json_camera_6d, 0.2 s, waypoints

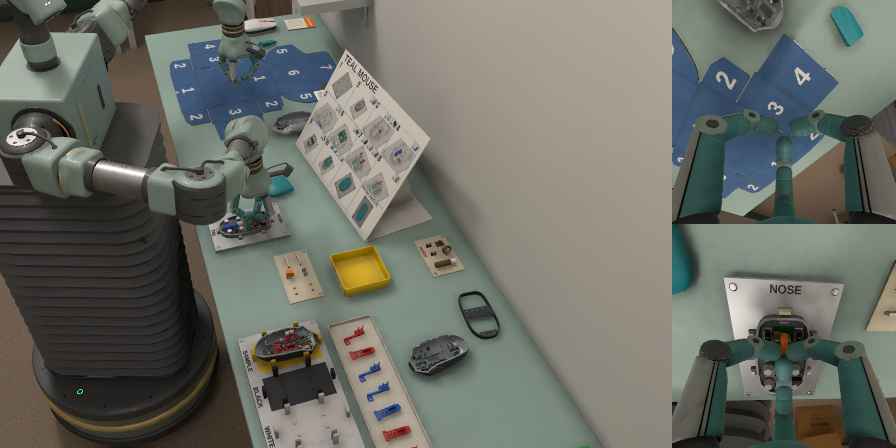R -195 -17 1643, 0 75 66, -15 65 -74, 4, tips 0 -12 133, 10 6 133, -6 3 131. L -272 -398 1893, -2 72 70, -8 69 -72, 14, tips 0 15 132, 13 -8 132, -13 -7 133. Base. Camera 1175, 1 -71 -70
{"right": {"position": [-0.195, -0.017, 1.643], "rotation": [0.989, 0.095, -0.111, -0.146, 0.655, -0.742], "gripper": 0.004, "thumb": [0.000, -0.012, 0.133], "index": [0.010, 0.006, 0.133], "middle": [-0.006, 0.003, 0.131]}, "left": {"position": [-0.272, -0.398, 1.893], "rotation": [0.997, 0.066, -0.046, -0.079, 0.692, -0.717], "gripper": 0.014, "thumb": [0.000, 0.015, 0.132], "index": [0.013, -0.008, 0.132], "middle": [-0.013, -0.007, 0.133]}, "base": [0.000, 0.000, 0.000]}

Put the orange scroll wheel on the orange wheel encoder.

{"right": {"position": [-0.195, -0.017, 1.643], "rotation": [0.990, 0.096, -0.108, -0.144, 0.656, -0.741], "gripper": 0.015, "thumb": [0.000, -0.017, 0.133], "index": [0.014, 0.008, 0.133], "middle": [-0.012, 0.007, 0.131]}, "left": {"position": [-0.272, -0.398, 1.894], "rotation": [0.996, 0.069, -0.050, -0.084, 0.694, -0.715], "gripper": 0.014, "thumb": [0.000, 0.014, 0.132], "index": [0.014, -0.008, 0.132], "middle": [-0.012, -0.007, 0.131]}, "base": [0.000, -0.001, 0.000]}
